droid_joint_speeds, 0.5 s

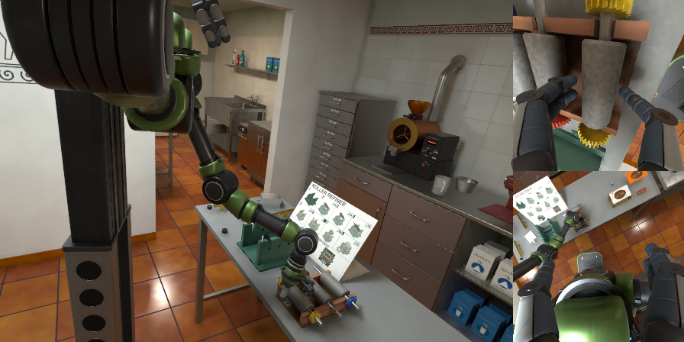R joints 90 102 135 -20 81 -13, 181 -248 1694, 43 0 -90, -2 -100 -1, 126, tips 0 -75 146, 12 74 147, -12 74 147. L joints -31 23 54 15 -90 50, 527 -38 889, 32 12 -94, -88 -32 -34, 60, tips 0 39 145, 12 -38 147, -12 -38 147. Torso joints 823. Base. Camera 158 -865 1666, 19 92 -34, 98 -16 10

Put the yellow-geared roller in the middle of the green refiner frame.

[0.00, 0.00, 0.00, 0.00, 0.00, 0.00, 0.00, 0.000, 0.000, 0.000, 0.000, 0.000, 0.000, 0.000, 0.000, 0.000, 0.00, 0.01, -0.01, 0.00, 0.01, 0.00, 0.65, 0.000, -0.006, 0.000, 0.000, 0.012, 0.000, 0.000, 0.012, 0.000, 0.000, 0.000, 0.000, 0.000]
